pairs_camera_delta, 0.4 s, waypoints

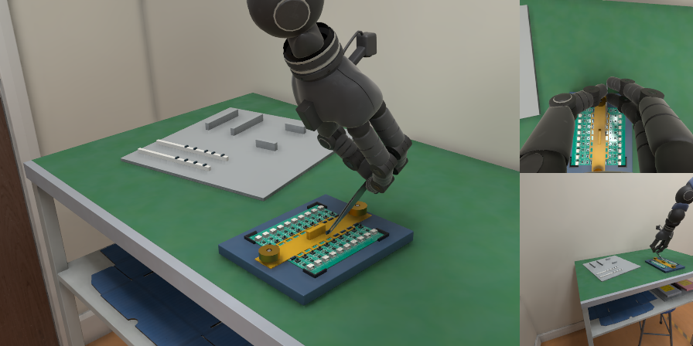R 141 -5 785, 44 64 63, 63 28 -72, 0, tips 0 -9 176, 15 10 178, -15 11 178. Camera 1189, -5 -91 -41

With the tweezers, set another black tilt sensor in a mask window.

position x=+1 y=+2 z=+0 rotation rx=-0.6 ry=+1.4 rz=+0.5 thumb thumb_x=+0 thumb_y=+14 thumb_z=-6 index index_x=+0 index_y=-12 index_z=-5 middle middle_x=+0 middle_y=-10 middle_z=-5
